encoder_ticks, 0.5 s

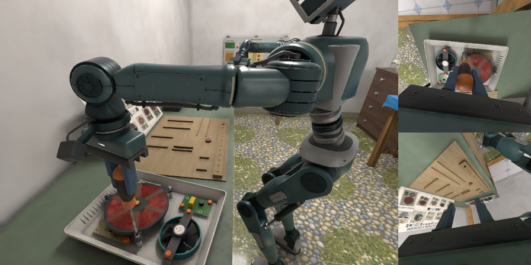R joints 93 46 -89 101 -53 61 -52, 444 -57 1022, -11 71 -70, -99 -15 -1, 46. L joints 71 115 -72 70 -83 93 -118, 149 739 995, 1 0 -100, 96 27 1, 29. Torso joints 366. Base. Camera -173 859 1275, 61 -64 -47, -73 -68 -1
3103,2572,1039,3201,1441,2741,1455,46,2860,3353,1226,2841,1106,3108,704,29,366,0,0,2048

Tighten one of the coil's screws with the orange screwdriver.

3101,2572,1038,3200,1440,2739,1454,46,2908,3349,1203,2849,1079,3119,149,16,367,0,0,2048
